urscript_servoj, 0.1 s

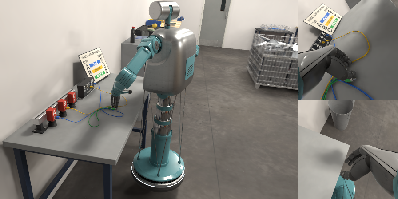R joints -30 56 23 130 57 -87 114, 297 -382 962, 16 62 -77, 6 -78 -62, 31, tips 15 24 124, 21 70 125, 4 69 125. L joints -10 69 -39 123 20 -29 28, 274 266 837, 0 0 -100, -81 59 0, 26, tips 16 -26 124, 21 -67 125, 4 -67 125. Torso joints 404. Base. Camera -617 1549 1615, 40 -82 -42, -88 -46 6
servoj([-0.5197, 0.9714, 0.4053, 2.2608, 0.9921, -1.5265, 1.9814]) # right
rq_move(173) # right
set_thumb([0.015, 0.024, 0.124]) # right
set_index([0.021, 0.070, 0.125]) # right
set_middle([0.004, 0.069, 0.125]) # right
servoj([-0.1776, 1.1993, -0.6799, 2.1414, 0.3440, -0.5018, 0.4968]) # left
rq_move(186) # left
set_thumb([0.016, -0.026, 0.124]) # left
set_index([0.021, -0.067, 0.125]) # left
set_middle([0.004, -0.067, 0.125]) # left
set_torso([0.404])
set_base([0.000, 0.000, 0.0000])

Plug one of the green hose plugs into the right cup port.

rq_move(174) # right
set_index([0.021, 0.069, 0.125]) # right
set_middle([0.004, 0.070, 0.125]) # right
servoj([-0.1949, 1.2236, -0.6491, 2.1155, 0.3536, -0.4723, 0.5323]) # left
set_thumb([0.015, -0.026, 0.124]) # left
set_base([0.000, 0.000, 0.0002])
